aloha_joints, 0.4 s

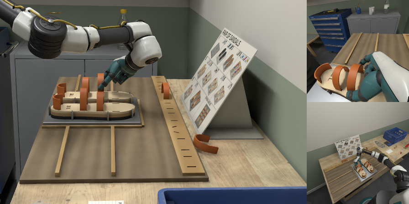R joints 11 62 71 114 -98 -37, 332 -447 95, -43 53 -73, 77 64 1, 49, tips 16 4 124, 15 91 126, 7 45 63, -10 42 56, -22 42 51. Torso joints 444. Base. Camera -905 -1533 525, 78 55 -29, 58 -81 3
[0.190, 1.075, 1.236, 1.989, -1.705, -0.646, 0.51, 0.016, 0.004, 0.124, 0.015, 0.091, 0.126, 0.007, 0.045, 0.063, -0.010, 0.042, 0.056, -0.022, 0.042, 0.051, 0.444, 0.000, 0.000, 0.000]

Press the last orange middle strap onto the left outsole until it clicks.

[0.190, 1.068, 1.228, 1.982, -1.706, -0.655, 0.35, 0.016, 0.022, 0.124, 0.016, 0.074, 0.126, 0.007, 0.044, 0.063, -0.010, 0.041, 0.057, -0.021, 0.041, 0.051, 0.444, 0.000, 0.000, 0.000]
